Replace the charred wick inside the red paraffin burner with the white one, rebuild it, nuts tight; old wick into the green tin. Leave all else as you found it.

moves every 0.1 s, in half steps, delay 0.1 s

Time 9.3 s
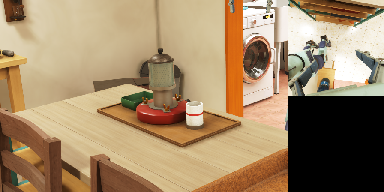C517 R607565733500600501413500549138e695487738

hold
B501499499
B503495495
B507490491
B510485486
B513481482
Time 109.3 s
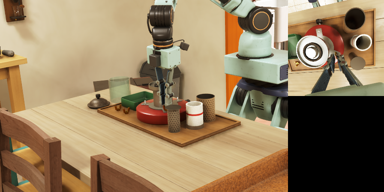C517 R510616617499599511567509426011e538515686

R502498496499612511500
R500500497499616511500
R500500500499618511500
R500500500499614511500
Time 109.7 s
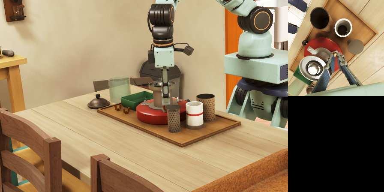C517 R510615616499599510489510401011e543511683

R500500500499616511500
R502500499499614511500
R500500500499614511500
R500500500499614511500
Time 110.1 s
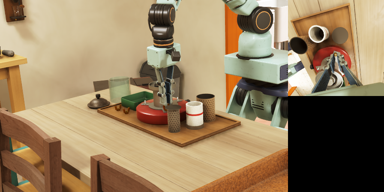C517 R511615616499599510416505445011e549507678

R500500500499616511500
R500500500499616511500e520492483
R500500500499614511500
R500500500499614511500
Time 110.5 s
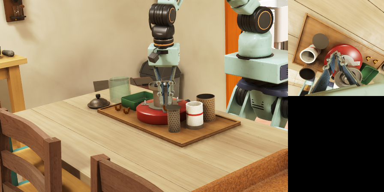C517 R511615616499599510404496529011e554505674

R502500499499616511500
R500500500499616511500
R500500500499614511500
R500500500499616511500
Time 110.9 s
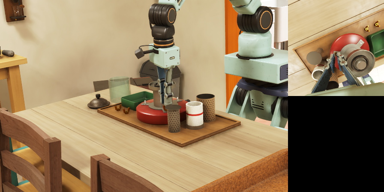C517 R510615616499599511461490592011e559503669

R500500500499616511500
R500502500499616511500
R500500500499614511500
R500500500499614511500e518502484
